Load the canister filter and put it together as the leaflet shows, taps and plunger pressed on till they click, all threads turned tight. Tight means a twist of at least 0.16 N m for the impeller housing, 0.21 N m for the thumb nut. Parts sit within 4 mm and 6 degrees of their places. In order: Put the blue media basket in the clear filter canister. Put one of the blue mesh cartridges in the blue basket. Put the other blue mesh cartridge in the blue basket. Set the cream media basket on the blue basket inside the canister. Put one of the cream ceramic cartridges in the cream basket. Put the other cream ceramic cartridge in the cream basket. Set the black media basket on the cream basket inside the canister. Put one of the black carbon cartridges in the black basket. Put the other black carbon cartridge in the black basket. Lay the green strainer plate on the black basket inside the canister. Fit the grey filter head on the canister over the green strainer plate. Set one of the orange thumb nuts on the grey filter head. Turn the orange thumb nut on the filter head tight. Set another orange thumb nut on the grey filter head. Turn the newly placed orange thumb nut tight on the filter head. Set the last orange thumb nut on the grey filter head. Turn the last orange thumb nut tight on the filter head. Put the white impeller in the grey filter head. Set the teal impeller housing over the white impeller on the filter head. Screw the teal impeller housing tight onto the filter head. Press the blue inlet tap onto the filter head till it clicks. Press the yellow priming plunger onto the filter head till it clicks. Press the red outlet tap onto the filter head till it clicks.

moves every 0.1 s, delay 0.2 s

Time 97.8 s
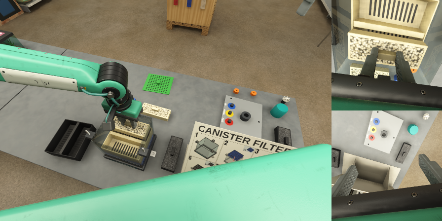C555 R595543356500600501598500518110e637496273 L466623322500600499405500532031e379538309

L499499499500500500500
hold
hold
L500511499
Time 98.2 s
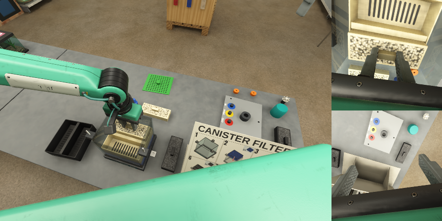C555 R595543356500600501598500518110e637496273 L466626322500600500405500531031e379539309

L499522499
L499524499
L499517499
L500508498
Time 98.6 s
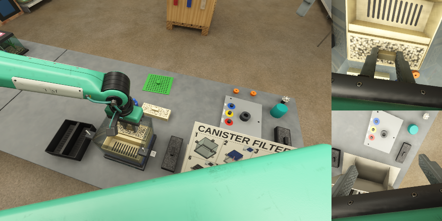C555 R594543356500600501598500518110e637496273 L466631322500600500405500531031e380542311

hold
hold
hold
L499501499500500500511
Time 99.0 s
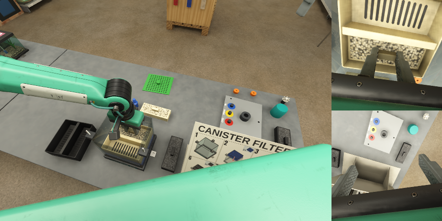C555 R595543356500600501598500518110e637496273 L466635322500600500405500531031e380545311

hold
hold
hold
hold
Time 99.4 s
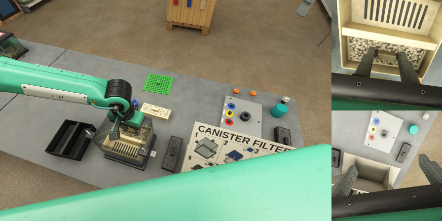C555 R594543356500600501598500518110e637496273 L466636322500600500405500531042e380546311

hold
L499484499501500500512
L499467499
L500453499e494471492
L500446499e494466490
L501448502e497470491
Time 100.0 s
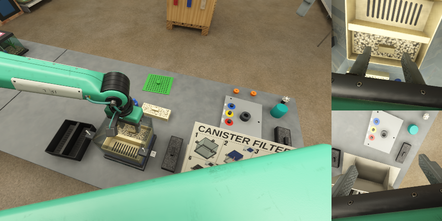C555 R595543356500600501598500518110e637496273 L466627322500600500405500531054e379542310

L504459508e502479496
L513474523e514489507
L522488538499501500500e526498517
L527504545e533509523
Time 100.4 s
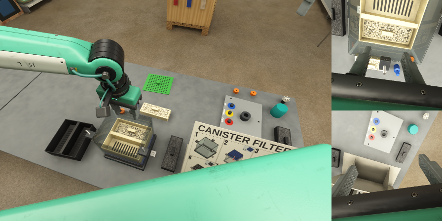C555 R595542356500600501598500518110e637496273 L468607325500600501405500531054e379529307

L528516546500501500500e536515524
L525528544
L521536537
L517546529
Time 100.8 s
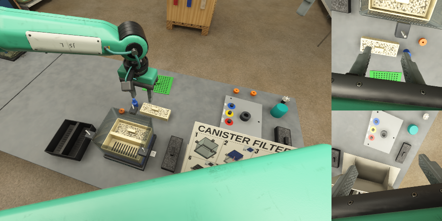C555 R594543356500600501598500518110e637496273 L480610344500600499405500532054e391531315

L512550521501501499500
L506544512
L502534504
L500518500
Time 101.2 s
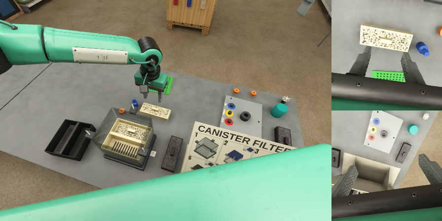C555 R594542356500600501598500518110e637496272 L486628356500600499406501533054e403543322

L499506499501500500500
hold
hold
L500513499
